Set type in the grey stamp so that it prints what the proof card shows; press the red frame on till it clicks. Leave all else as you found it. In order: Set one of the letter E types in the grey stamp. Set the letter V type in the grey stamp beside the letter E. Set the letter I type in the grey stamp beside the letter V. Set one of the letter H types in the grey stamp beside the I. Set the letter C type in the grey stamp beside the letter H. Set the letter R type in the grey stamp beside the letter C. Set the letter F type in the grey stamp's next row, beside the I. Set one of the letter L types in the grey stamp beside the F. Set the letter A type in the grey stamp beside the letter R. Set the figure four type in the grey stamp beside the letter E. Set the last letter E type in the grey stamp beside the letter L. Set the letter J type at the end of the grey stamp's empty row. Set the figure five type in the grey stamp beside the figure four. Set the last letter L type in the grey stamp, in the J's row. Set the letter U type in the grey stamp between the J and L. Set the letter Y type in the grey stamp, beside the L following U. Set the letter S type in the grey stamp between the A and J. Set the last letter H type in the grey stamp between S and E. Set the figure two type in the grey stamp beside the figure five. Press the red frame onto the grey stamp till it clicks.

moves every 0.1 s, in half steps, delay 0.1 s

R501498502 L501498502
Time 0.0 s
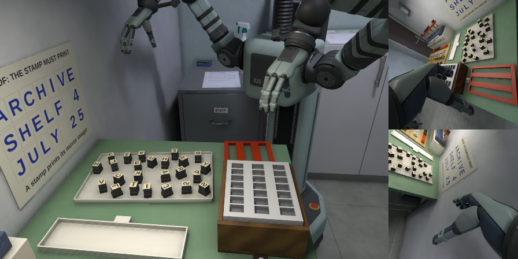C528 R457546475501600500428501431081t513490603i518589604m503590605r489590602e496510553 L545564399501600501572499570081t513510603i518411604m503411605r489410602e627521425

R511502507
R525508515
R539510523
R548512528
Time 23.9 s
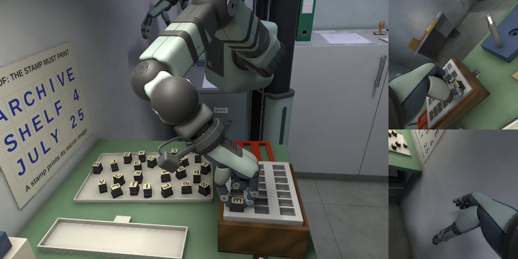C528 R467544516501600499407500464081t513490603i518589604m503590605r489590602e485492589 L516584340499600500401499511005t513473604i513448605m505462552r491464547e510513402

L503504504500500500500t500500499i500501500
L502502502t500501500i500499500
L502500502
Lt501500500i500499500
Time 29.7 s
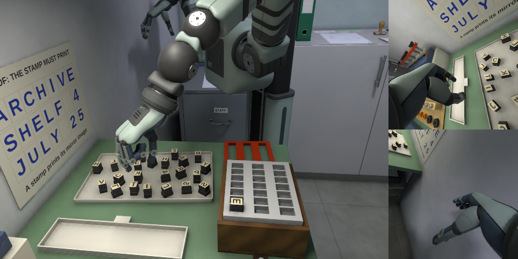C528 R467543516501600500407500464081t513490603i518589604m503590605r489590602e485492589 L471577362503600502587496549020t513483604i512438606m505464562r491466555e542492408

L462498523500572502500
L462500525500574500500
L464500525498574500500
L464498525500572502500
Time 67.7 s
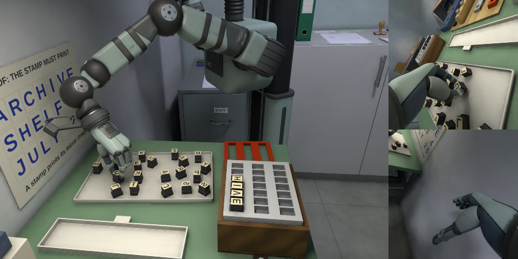C528 R467544516501600500407501464081t513490603i518589604m503590605r489590602e485492589 L453596382500600500415500552006t513474604i514448605m506464557r492466551e483520440

L527418493500530500500
L538418487500544500500m500500498r500499498
L550434483498556500500
L557456479498566500500
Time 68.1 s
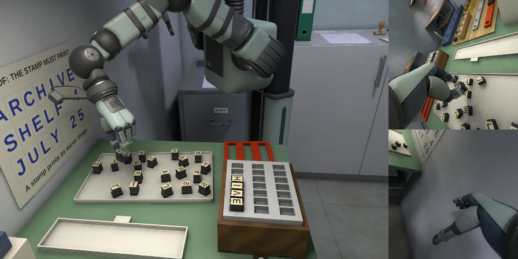C528 R467544516501600500407501464081t513490603i518589604m503590605r489590602e485492589 L459580380500600500431500572006t513474604i514448605m506464554r491465549e490507446

L561478479500570500500m500499499r500499498
L561492479500570500500
L561500479500570500500
L561500479500572500500
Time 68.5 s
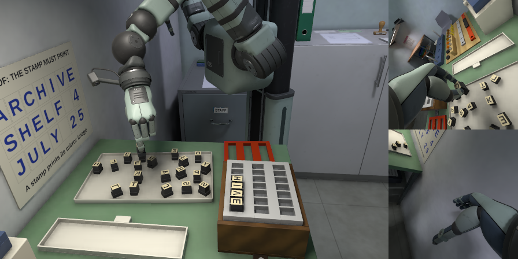C528 R467544516501600500407500464081t513490603i518589604m503590605r489590602e485492589 L470576376500600500469500595006t513474604i514448605m506463553r491464547e503493450

L561498479500572500500
L561498479498570500500e567468467
L559498479498570500500e562476462
L559498479500572500500e551484458
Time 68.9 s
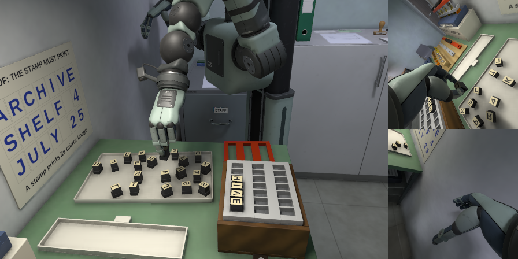C528 R467544516501600500407500464081t513490603i518589604m503590605r489590602e485492589 L484576371500600500528500596006t513474604i514448605m506463553r491464547e518484446

L561498479500572500500e542494452
L561498479498572500500e536502443
L559498479498572500500e533508433
L560498481498574498500e525516424
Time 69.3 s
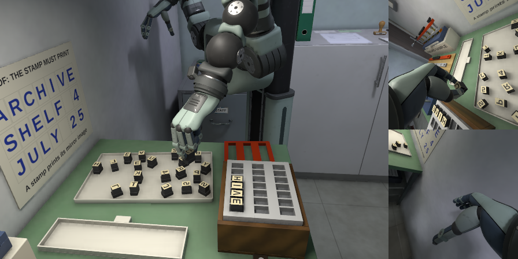C528 R467544516501600500407501464081t513490603i518589604m503590605r489590602e485492589 L497576367500600500572500569006t513474604i514448605m506463553r491464547e528483436

L560498481500574498500e518526420
L560498481500572500500e513536416
L558500483500568500500e522538421
L554500484500564500500e538534430
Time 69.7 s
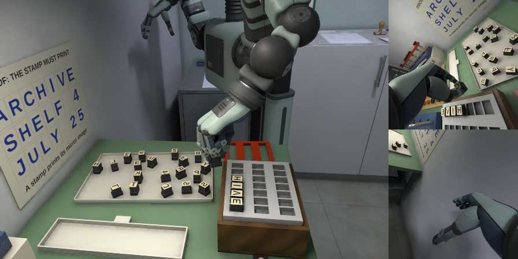C528 R467544516501600500407500464081t513490603i518589604m503590605r489590602e485492589 L509576362500600500597500523006t513474604i514448605m506463553r491464547e532487419

L543500488500552500500
L531504492500536500500
L516512497500520500500
L506520501500508500500
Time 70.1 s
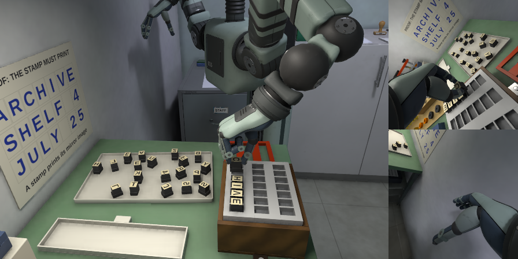C528 R468543515501600500407500464081t513490603i518589604m503590605r489590602e485492589 L517577359500600501599500489006t513474604i514448605m506463553r491464547e540494407

L500518502
L500512502
L500506502
hold
